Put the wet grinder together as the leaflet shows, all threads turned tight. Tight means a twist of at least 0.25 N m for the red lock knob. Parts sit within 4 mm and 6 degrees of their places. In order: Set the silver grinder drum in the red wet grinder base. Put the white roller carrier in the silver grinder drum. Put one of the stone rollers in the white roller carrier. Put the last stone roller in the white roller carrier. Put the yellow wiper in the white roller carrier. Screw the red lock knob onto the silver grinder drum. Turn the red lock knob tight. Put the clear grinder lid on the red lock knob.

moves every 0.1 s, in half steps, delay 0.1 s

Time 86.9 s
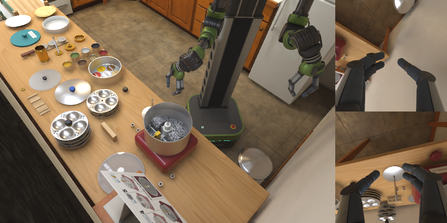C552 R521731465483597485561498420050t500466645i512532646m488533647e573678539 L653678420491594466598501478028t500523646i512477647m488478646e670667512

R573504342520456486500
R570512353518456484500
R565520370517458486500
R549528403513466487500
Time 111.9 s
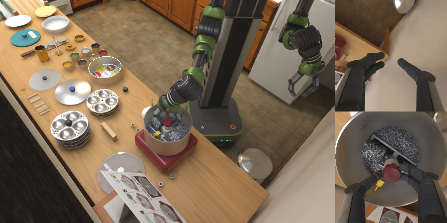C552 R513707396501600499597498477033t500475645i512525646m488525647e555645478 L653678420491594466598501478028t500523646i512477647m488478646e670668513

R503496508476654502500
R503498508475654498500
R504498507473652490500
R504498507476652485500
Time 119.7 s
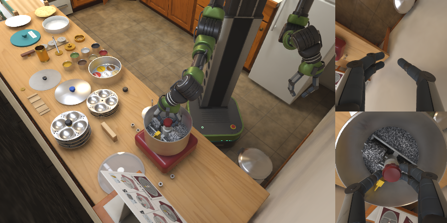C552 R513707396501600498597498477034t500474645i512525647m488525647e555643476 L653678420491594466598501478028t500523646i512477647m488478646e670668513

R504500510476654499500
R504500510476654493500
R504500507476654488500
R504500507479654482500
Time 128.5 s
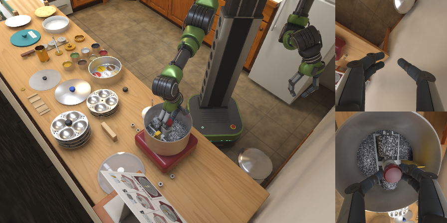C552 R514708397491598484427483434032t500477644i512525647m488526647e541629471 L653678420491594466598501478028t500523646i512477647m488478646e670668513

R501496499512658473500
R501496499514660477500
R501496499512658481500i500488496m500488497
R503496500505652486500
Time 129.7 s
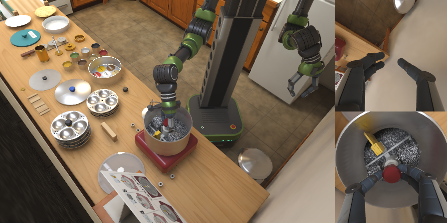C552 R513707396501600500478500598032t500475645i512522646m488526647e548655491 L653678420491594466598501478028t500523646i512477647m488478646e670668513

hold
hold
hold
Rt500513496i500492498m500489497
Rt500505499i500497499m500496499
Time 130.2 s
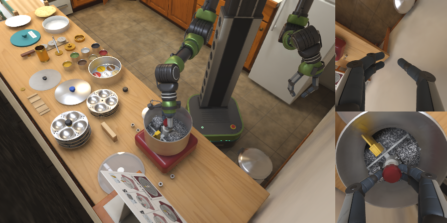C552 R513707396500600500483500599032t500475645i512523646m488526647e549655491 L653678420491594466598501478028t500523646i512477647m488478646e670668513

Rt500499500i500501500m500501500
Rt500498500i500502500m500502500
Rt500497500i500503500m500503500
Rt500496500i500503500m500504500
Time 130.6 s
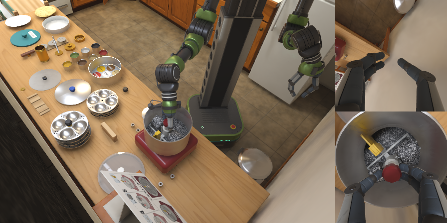C552 R513707396501600500484500599037t500473646i512526646m488527647e549655491 L653678420491594466598501478028t500523646i512477647m488478646e670668513

Rt500495500i500504500
Ri500504500
Rt500498500
Ri500501500
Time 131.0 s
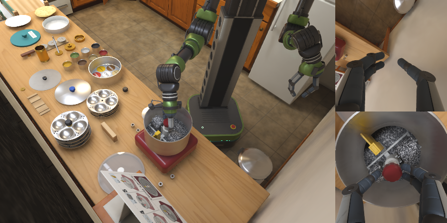C552 R514707395501600500485500599046t500468646i512531646m488531647e549656491 L653678420491594466598501478028t500523646i512477647m488478646e670668513

hold
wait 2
R503484503
R503466503
R504434504500494500500
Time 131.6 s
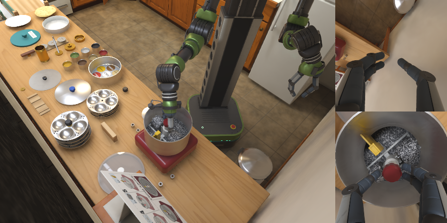C552 R514707396501600500485500599046t500468646i512531646m488531647e549656491 L653678420491594466598501478028t500523646i512477647m488478646e670668513

R509412508500484503500
R529412519500458503500
R553428535501430501500
R586460552501402501500
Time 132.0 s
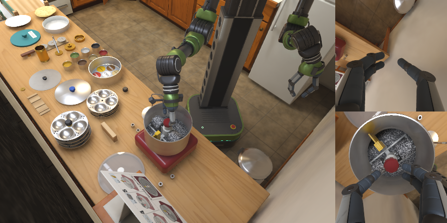C552 R515696396500600500477500597046t500468646i512531646m488531647e549655491 L653678420491594466598501478028t500523646i512477647m488478646e670668513

R607486568503384500500
R617508575503378500500
R614516572501386499500
R593518559500408497500
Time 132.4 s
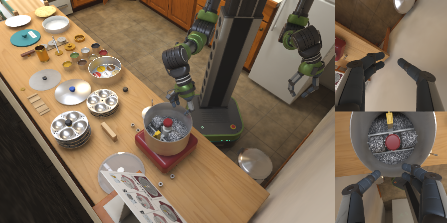C552 R529692405498600500429499570046t500468646i512531646m488531647e552658494 L653678420491594466598501478028t500523646i512477647m488478646e670668513

R567514543500434497500
R539508526500460497500
R520504514
hold
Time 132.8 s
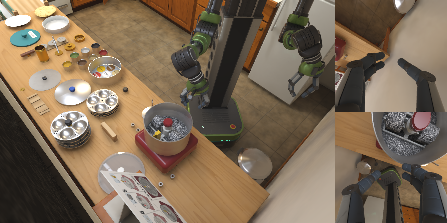C552 R541694413499600499406499535046t500468646i512531646m488531647e556662497 L653678420491594466598501478028t500523646i512477647m488478646e670668513

hold
R504498504
hold
hold
B503494500
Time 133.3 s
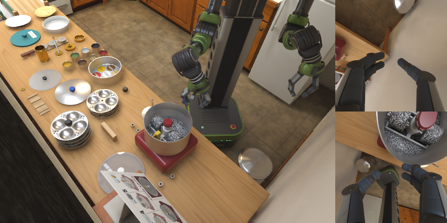C552 R542695413500600500405500531046t500468646i512531646m488531647e556662497 L653678420491594466598501478028t500523646i512477647m488478646e670668513

B507483500
B512471500
B516461500
B520453499
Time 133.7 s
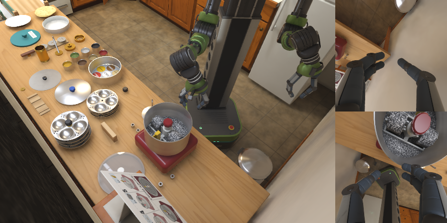C552 R537694411499600499405499531046t500468646i512531646m488531647e550662493 L649678417491594466598502478028t500523646i512477647m488478646e663668509

B523447499
B524445499
B523447500
B521451500
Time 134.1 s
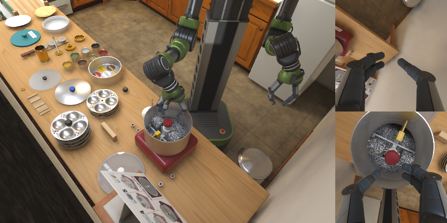C552 R513695399500600500405500532046t500468646i512531646m488531647e528662483 L624679405491594467597501478028t500523646i512477647m488478646e642668498

B518457500
B514466500
B510476500
B505488499
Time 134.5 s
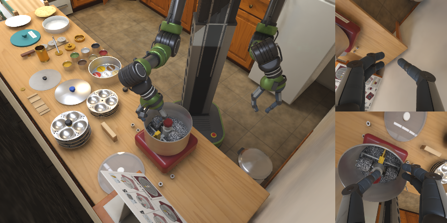C552 R494695390500600500405500532046t500468646i512531646m488531647e510662474 L606679396492594467597501478028t500523646i512477647m488478646e623668490

B505495498
B511494496
B523486494
B533479491
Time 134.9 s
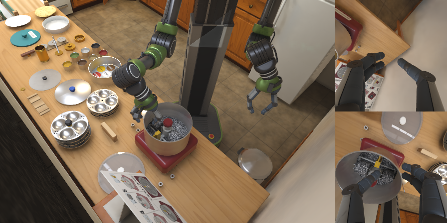C552 R491694389500600499405500532046t500468646i512531646m488531647e505662471 L602678394491594466597501477028t500523646i512477647m488478646e619668486

B540474488
B544471486
B545471486
B542473487
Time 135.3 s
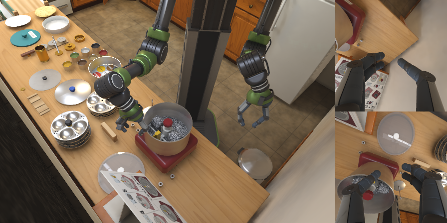C552 R475695374500600500407500536046t500468646i512531646m488531647e493661456 L586679375490594467597501474028t500523646i512477647m488478646e607667467

B535478489
B526483492
B515490495
hold
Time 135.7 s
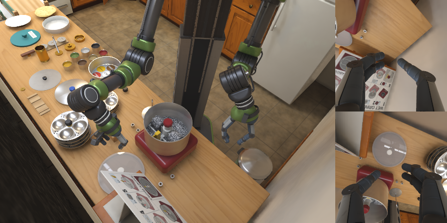C552 R460695361500600500408500539046t500468646i512531646m488531647e481662444 L571679359489594468596501471028t500523646i512477647m488478646e595668451

hold
hold
hold
hold
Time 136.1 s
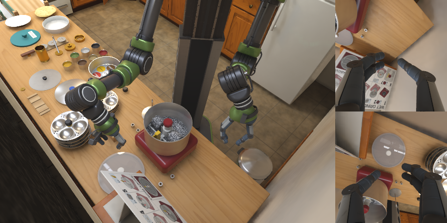C552 R459694361500600499408500539046t500468646i512531646m488531647e480662443 L570678359489594467595501470028t500523646i512477647m488478646e594668450

hold
hold
hold
hold
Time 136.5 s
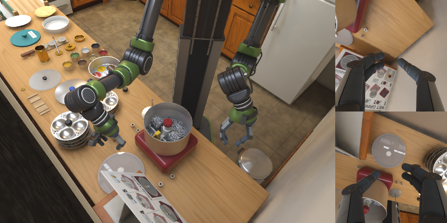C552 R458695360500600500408500539046t500468646i512531646m488531647e480662442 L570679358489594467595501470028t500523646i512477647m488478646e594668449

hold
hold
hold
hold
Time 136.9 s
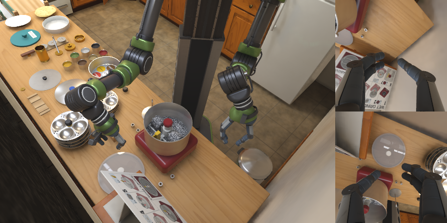C552 R459694361500600500408500539046t500468646i512531646m488531647e480662443 L570678358489594467595501470028t500523646i512477647m488478646e594668449

R503512500t500501500m500499500
R506530500500502500500t500506499i500496500m500496499
R511564500500504500500t500502500i500498501m500498500
R514596497500506500500t500506498i500496499m500495499
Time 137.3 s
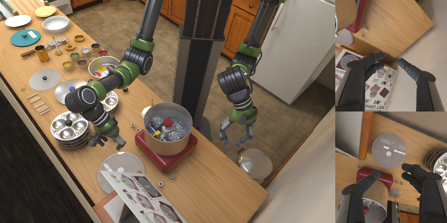C552 R459696360500600500408500539044t500469646i512530646m488530647e480662443 L570678358489594467595501470028t500523646i512477647m488478646e594668449

R518628495500508500500t500499500i500500501m500500501
R520648494500510500500i500501500m500501500
R518652498500510500500i500501500
R516640501500512500500m500501500
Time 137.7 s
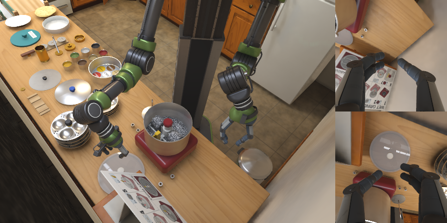C552 R461714359500600500410500543040t500471645i512529647m488528647e482664445 L570678358489594467595501470028t500523646i512477647m488478646e594668449

R511610503499510501500
R509576503499508501500
R506542503
hold
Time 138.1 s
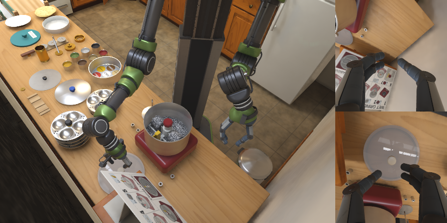C552 R463734359500600501412500548041t500470645i512529646m488529647e483664445 L570678358489594467595501470028t500523646i512477647m488478646e594668449

R503506503
hold
hold
hold
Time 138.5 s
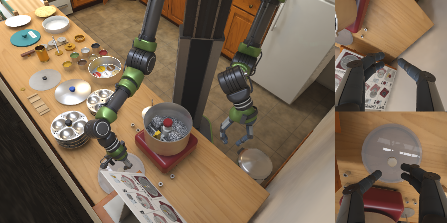C552 R463737359500600501413500548041t500470645i512529646m488529647e483664445 L570678358489594467595501470028t500523646i512477647m488478646e594668449

R501510501
R501524501
R501548501497500500500
R500564500
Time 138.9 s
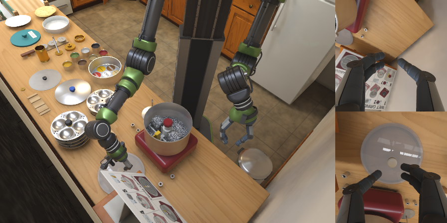C552 R463739359500600500413500548041t500470645i512529646m488529647e482664445 L570678358489594467595501470028t500523646i512477647m488478646e594668449

R501568501
R501562501
R503548503
R503536503
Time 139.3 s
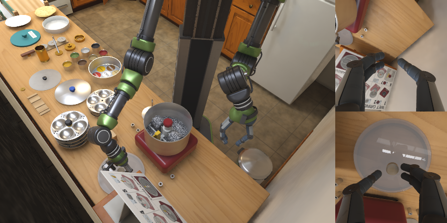C552 R463750359500600500413500548041t500470645i512529646m488529647e481661441 L570678358489594467595501470028t500523646i512477647m488478646e594668449

R503520503
hold
hold
hold
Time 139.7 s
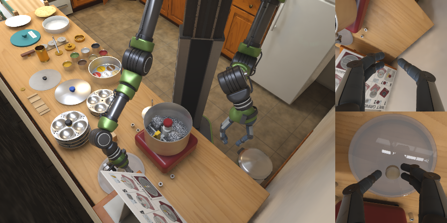C552 R463753359500600499413500549041t500470645i512529646m488529647e480659438 L570678358489594467595501470028t500523646i512477647m488478646e594668449

hold
Rt500504500i500496500m500496500
Rm500495500
Rt500504500i500496500m500495500
Rt500504500i500496500m500495500
Rt500504500i500496500m500495500
